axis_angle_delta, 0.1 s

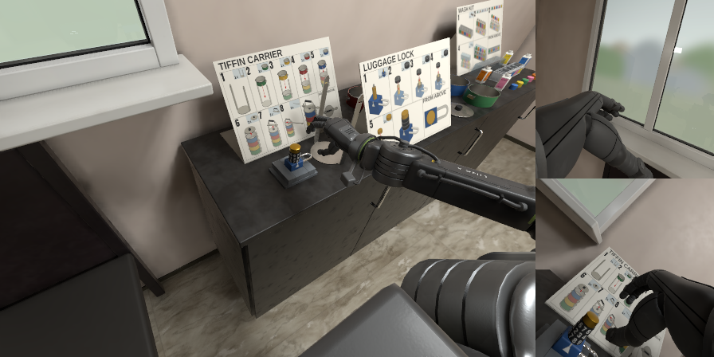R 466 -401 157, 68 2 -73, 73 3 68, 45, tips 12 11 105, 20 68 105, 5 68 105, -8 34 55, -19 34 49. L 337 358 528, 80 -39 -46, -57 -75 -34, 81, tips 13 10 103, 18 -89 104, 3 -89 105, -11 -90 102, -24 -88 86. Base. Head -32 46. Camera 118 -43 526, 59 -37 -72, -53 -85 0

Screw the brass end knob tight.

right position: -0.2 0.1 -0.2; rotation: 0.23 -0.87 0.44 1.8; gripper: 4.5; thumb: 0.0 0.0 0.0; index: 0.0 0.0 0.0; ring: 0.0 0.0 0.0; little: 0.0 0.0 -0.1
left position: 0.0 0.0 0.0
base: 0.0 0.0 0.0
head: 0.1 0.0
